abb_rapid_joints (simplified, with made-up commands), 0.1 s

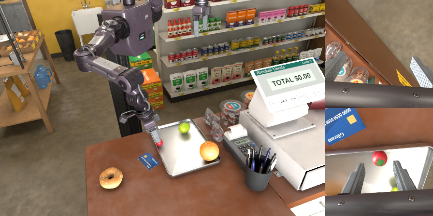R joints 69 75 -69 65 -79 8 34, 488 -549 65, 18 18 -97, -71 71 0, 47. L joints 154 -14 -144 73 -23 77 -164, 508 -61 371, 0 0 -100, 0 100 0, 110. Torso joints 805. Camera 900 -1173 698, -42 72 -55, 88 46 -8
T_ROB_R: MoveAbsJ [68.6,75.4,-69.3,64.7,-79.3,7.6,33.6], v10, fine, tool0;
T_ROB_R: g_MoveTo 47.1;
T_ROB_L: MoveAbsJ [153.7,-14.0,-143.8,72.6,-22.9,77.1,-164.1], v10, fine, tool0;
T_ROB_L: g_MoveTo 110.0;
Set_torso [804.8];

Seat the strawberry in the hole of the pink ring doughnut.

T_ROB_R: MoveAbsJ [66.7,74.5,-69.7,64.3,-77.2,7.8,33.9], v100, fine, tool0;
T_ROB_R: g_MoveTo 43.1;
T_ROB_L: MoveAbsJ [153.6,-14.1,-143.8,72.5,-22.9,77.1,-164.1], v10, fine, tool0;
